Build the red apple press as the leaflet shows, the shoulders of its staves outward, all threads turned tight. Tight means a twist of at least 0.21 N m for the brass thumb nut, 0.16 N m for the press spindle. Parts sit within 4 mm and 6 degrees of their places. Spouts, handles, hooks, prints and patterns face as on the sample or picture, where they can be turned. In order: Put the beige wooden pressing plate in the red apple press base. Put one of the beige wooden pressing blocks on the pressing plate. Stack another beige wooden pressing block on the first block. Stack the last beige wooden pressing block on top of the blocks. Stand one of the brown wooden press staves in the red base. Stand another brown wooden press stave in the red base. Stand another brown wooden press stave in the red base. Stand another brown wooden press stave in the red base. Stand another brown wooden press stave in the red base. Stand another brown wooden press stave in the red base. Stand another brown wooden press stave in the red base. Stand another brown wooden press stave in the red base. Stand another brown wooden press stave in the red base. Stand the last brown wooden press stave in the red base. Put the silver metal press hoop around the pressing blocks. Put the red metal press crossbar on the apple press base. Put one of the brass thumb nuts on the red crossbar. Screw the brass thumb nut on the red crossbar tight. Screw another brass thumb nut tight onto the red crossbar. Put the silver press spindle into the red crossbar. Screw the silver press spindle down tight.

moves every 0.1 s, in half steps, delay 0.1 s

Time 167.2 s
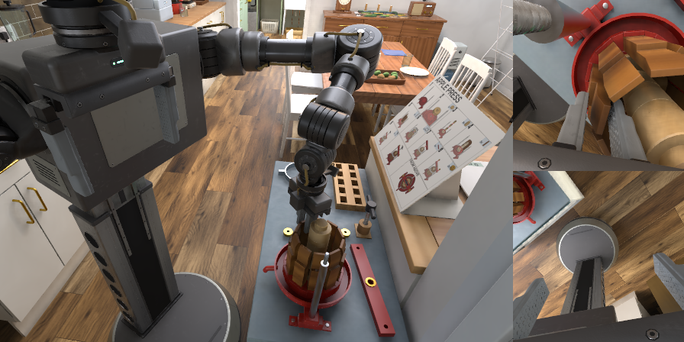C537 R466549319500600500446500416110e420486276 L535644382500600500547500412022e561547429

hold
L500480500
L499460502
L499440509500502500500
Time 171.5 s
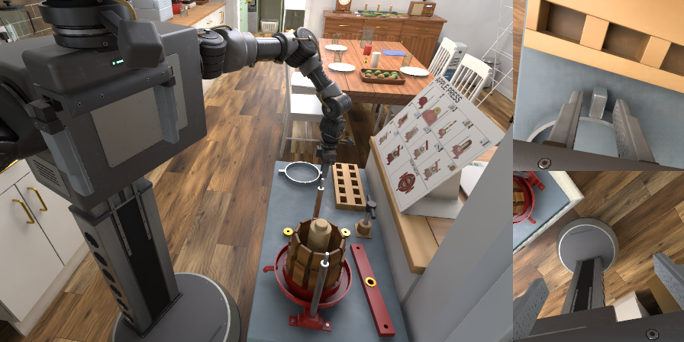C537 R466549319500600500446500416110e420486277 L573682489500600500492500400032e539565511

hold
hold
hold
L500500500
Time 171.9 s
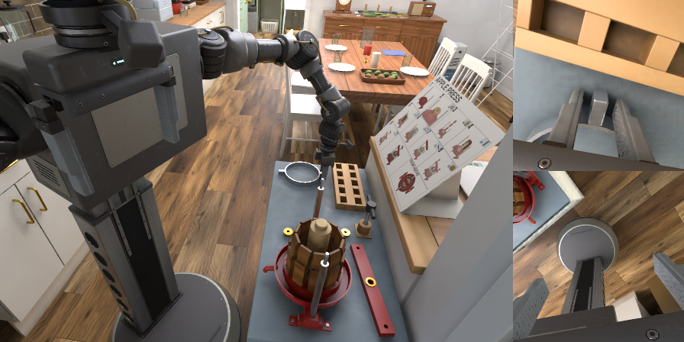C537 R466549319500600500446500416110e420486277 L572684490500600500492500400032e540566510

L500500500498500499468
hold
hold
hold
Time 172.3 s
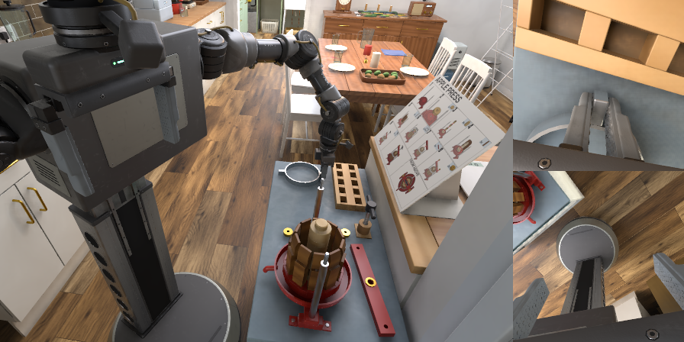C537 R467549319500600500446500416110e420486277 L572684490500600500492500400014e539566511

hold
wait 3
L498478492
L497452479
L496424453
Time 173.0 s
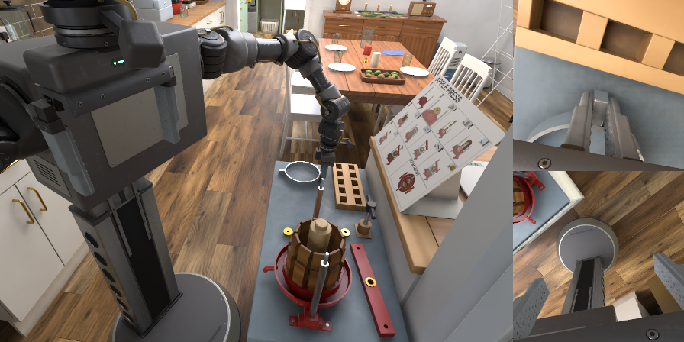C537 R467549319500600500446500416110e420486277 L572682489501600500492500400013e539566511

L492410429
L492402409
L490400404
L493398401e531468468
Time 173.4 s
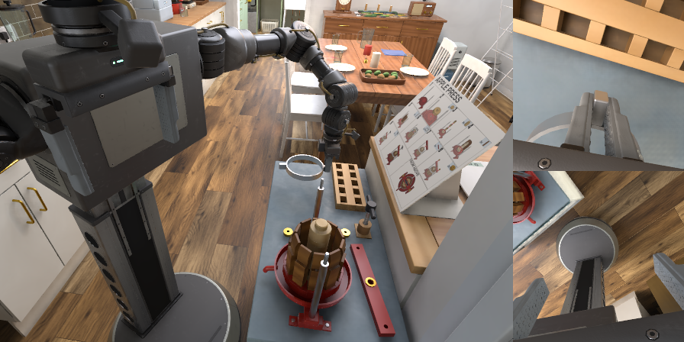C537 R466549319500600500446500416110e420486277 L571664474501600500492500400013e538560513

L493396403
L493394403
Re500500500 L493394403e540456445
L493394401501502503500e543432430
